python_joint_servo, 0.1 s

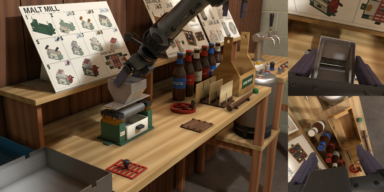R joints -36 117 18 117 -60 10 -124, 396 -420 1174, 2 2 -100, -98 22 -2, 94. L joints -20 69 -22 116 -7 -36 -105, 428 390 1005, 66 0 -75, 1 -100 0, 86. Torso joints 709. Base. Camera -347 1329 1332, 57 -76 -30, -80 -60 0
right.servo_j([-0.633, 2.042, 0.323, 2.048, -1.051, 0.168, -2.171])
right.gripper.move(0.094)
left.servo_j([-0.341, 1.205, -0.377, 2.026, -0.116, -0.631, -1.840])
left.gripper.move(0.086)
torso.move(0.709)
base.move(0.000, 0.000, 0.000)

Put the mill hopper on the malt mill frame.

left.servo_j([-0.333, 1.190, -0.387, 2.013, -0.110, -0.627, -1.855])
left.gripper.move(0.076)
